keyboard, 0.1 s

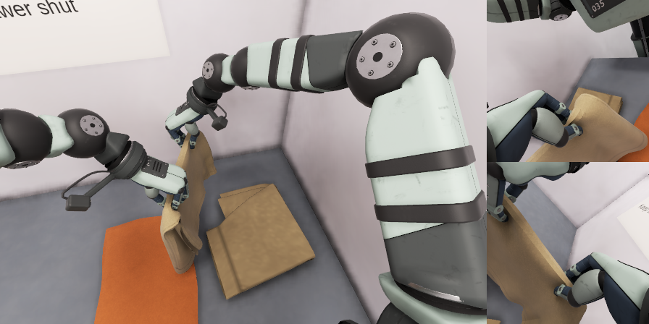R -138 405 406, 0 100 -1, -100 0 -2, 2, tips 13 26 104, 18 41 105, 4 40 106, -11 40 103. L -134 406 243, -1 100 1, -100 -1 -2, 2, tips 13 -23 104, 18 -38 104, 4 -38 105, -11 -39 103. Base. Head -17 49. Camera 1524, 0 75 66, 100 0 0

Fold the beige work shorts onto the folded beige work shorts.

R> a4 s10 q2 x2 L> d2 s8 q2 x2
